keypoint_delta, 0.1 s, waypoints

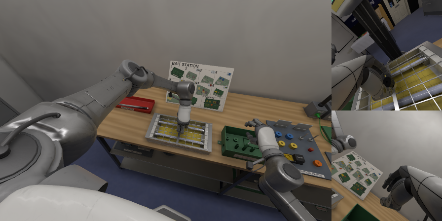R 386 547 355, 7 71 70, 7 -71 70, 25, tips 15 30 134, 26 71 136, 7 71 136, -11 44 71. L 83 679 457, 1 100 -1, 9 1 100, 24, tips 15 -29 134, 26 -69 135, 6 -69 135, -11 -47 60. Base. Head 24 49. Camera 760, 0 75 66, 100 0 0

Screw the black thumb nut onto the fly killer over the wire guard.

R499499500500498503499504497t500500499m500500500r500500499 L501499498513500478481501526t500484496i499508498m500507497r500501500 B500501500 E498500
